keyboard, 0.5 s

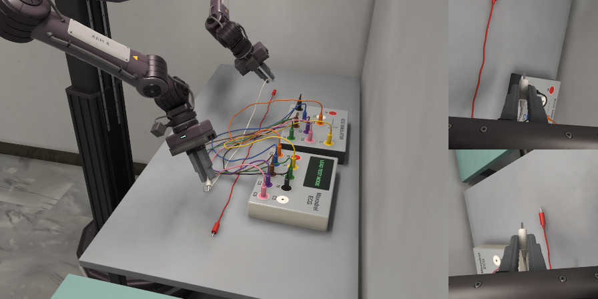R -42 609 840, 40 81 -42, -78 54 31, 11. L 151 601 1398, 65 75 12, 76 -65 -9, 11. Base. Camera 751, 0 54 84, 100 0 0

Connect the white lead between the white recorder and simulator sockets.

R> d66 r25 w43 i23 e6 l11 x11 L> d62 r17 s51 k27 q3 l3 x11
